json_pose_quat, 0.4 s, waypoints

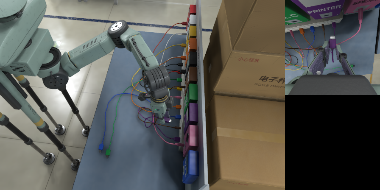R 749 -145 205, 17 -3 -99, -17 -99 0, 19. Base. Camera 718 -568 975, -7 56 -82, 99 13 0
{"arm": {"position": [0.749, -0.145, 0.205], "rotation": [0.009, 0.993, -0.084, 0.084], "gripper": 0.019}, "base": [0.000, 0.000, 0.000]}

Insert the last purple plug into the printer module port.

{"arm": {"position": [0.796, -0.143, 0.186], "rotation": [0.001, 0.996, 0.001, 0.088], "gripper": 0.000}}
